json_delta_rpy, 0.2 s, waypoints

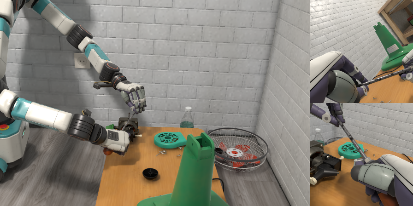R 545 -457 301, 16 47 -87, 99 -11 12, 0, tips 43 81 74, 19 32 74, 6 28 74, -8 27 70, -18 29 66. L 617 -371 411, 28 -54 -80, -47 65 -60, 0, tips 15 -45 120, 22 -55 121, 4 -49 121, -13 -47 119, -28 -50 106. Camera 435 -1469 951, 20 89 -41, 98 -20 4

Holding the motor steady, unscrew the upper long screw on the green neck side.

{"right": {"position": {"x": -0.1, "y": 1.4, "z": 8.9}, "rotation": {"roll": -1.6, "pitch": 5.4, "yaw": 2.4}, "thumb": {"thumb_x": -0.7, "thumb_y": 0.5, "thumb_z": -0.6}, "index": {"index_x": 0.0, "index_y": 0.0, "index_z": 0.2}, "middle": {"middle_x": 0.0, "middle_y": 0.1, "middle_z": 0.3}, "ring": {"ring_x": -1.0, "ring_y": -1.0, "ring_z": -2.0}, "little": {"little_x": -0.4, "little_y": -0.6, "little_z": -1.3}}, "left": {"position": {"x": 4.0, "y": 9.2, "z": -1.8}, "rotation": {"roll": -1.6, "pitch": 5.4, "yaw": 2.9}, "thumb": {"thumb_x": 2.4, "thumb_y": -23.4, "thumb_z": -12.8}, "index": {"index_x": -2.0, "index_y": 21.0, "index_z": -9.0}, "middle": {"middle_x": 0.0, "middle_y": 4.0, "middle_z": -1.0}, "ring": {"ring_x": 0.0, "ring_y": 0.1, "ring_z": 0.0}, "little": {"little_x": 0.1, "little_y": 0.1, "little_z": 0.4}}}
